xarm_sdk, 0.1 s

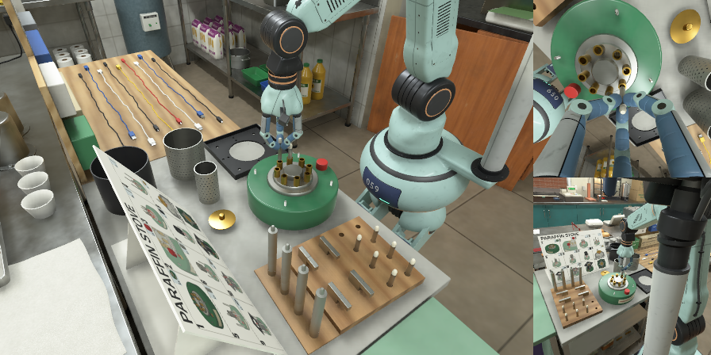R 381 -70 164, 0 0 -100, 45 -89 0, 5, tips 0 -9 146, 9 5 146, -10 6 146. Base. Camera 789 478 627, -43 -64 -64, -83 56 0
arm.set_servo_cartesian([380.9, -70.5, 164.4, -179.9, 0.2, 26.9])
arm.set_gripper_position(28)
arm.move_thumb(0.0, -9.2, 146.1)
arm.move_index(9.2, 4.8, 145.9)
arm.move_middle(-9.7, 5.8, 145.9)
base.move(0.0, 0.0, 0.0)

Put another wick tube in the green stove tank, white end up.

arm.set_servo_cartesian([381.8, -71.0, 159.2, -180.0, 0.2, 26.8])
arm.set_gripper_position(0)
arm.move_thumb(0.0, 0.0, 141.1)
arm.move_index(-3.5, -1.7, 138.4)
arm.move_middle(3.3, -2.2, 137.9)
base.move(0.1, 0.1, 0.0)
